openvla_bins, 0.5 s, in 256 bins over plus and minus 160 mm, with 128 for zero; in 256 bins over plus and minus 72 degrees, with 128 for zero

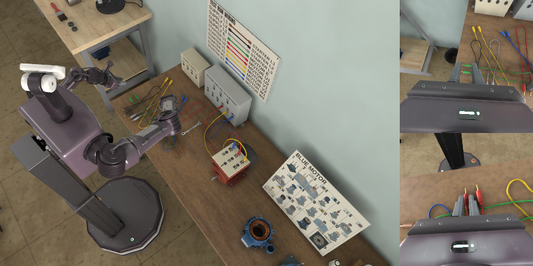R -245 29 1705, -48 67 57, -54 -73 41, 11. L -430 -287 1677, 46 -5 89, 67 67 -31, 24. Base. Camera 1520, 0 -49 -87

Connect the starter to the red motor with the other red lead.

129 122 109 128 128 128 0 132 132 126 129 127 136 56 128 128 128
